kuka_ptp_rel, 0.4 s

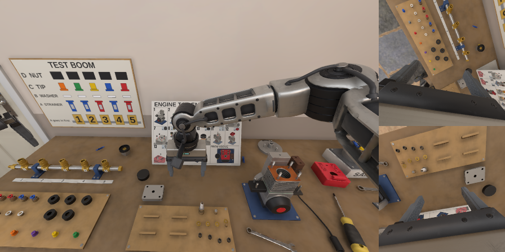R joints 101 20 -112 95 -81 72 -100, 438 -55 147, -1 -1 -100, 16 99 -1, 92. L joints 135 75 -118 116 -88 91 -99, 410 361 312, 27 11 -96, 66 -74 10, 110. Torso joints 446. Base. Camera 128 -14 538, 82 -13 -55, -16 -99 0

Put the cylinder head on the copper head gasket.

R: PTP_REL {A1 -9.48, A2 -17.96, A3 0.22, A4 -21.10, A5 -1.50, A6 -1.68, A7 -1.71}
